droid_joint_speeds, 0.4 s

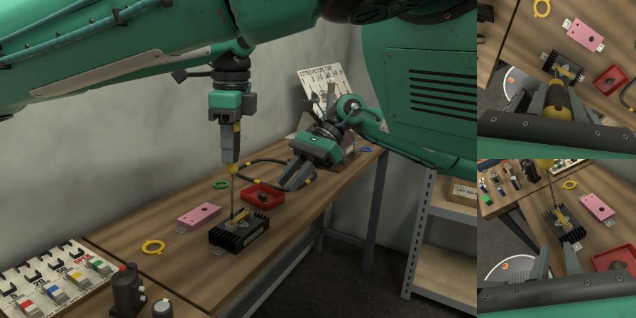R joints 9 21 -39 120 -124 72 -39, 392 31 103, 2 77 -64, 100 -3 -1, 24. L joints 66 47 -79 132 73 -97 124, 404 166 195, 0 1 -100, 66 -75 -1, 31. Torso joints 686. Camera -116 492 414, 78 -51 -35, -55 -83 0

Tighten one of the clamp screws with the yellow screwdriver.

[0.00, 0.00, 0.00, -0.01, 0.00, 0.00, 0.00, 0.78, -0.02, 0.00, -0.03, -0.02, -0.04, 0.03, 0.30, 1.00, 0.001]
